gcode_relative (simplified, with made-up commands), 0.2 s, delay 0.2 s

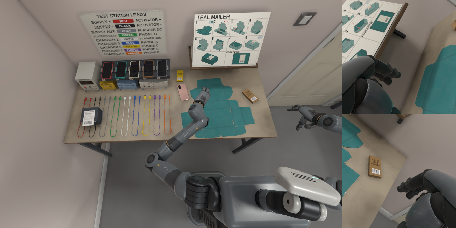R 443 -395 1046, 0 0 -100, 100 0 0, 96, tips 17 -13 122, 29 106 123, 6 107 125, -18 107 121. L 626 118 1001, 50 6 -87, -70 62 -36, 96, tips 17 13 122, 29 -106 123, 6 -107 125, -18 -107 121. Base. Camera 100 300 1940, 41 2 -91, -2 -100 -3

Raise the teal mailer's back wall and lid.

T2 G91 G1 X-19.2 Y5.1 Z-11.6 A-3.1 B7.0 C4.0 S96.0
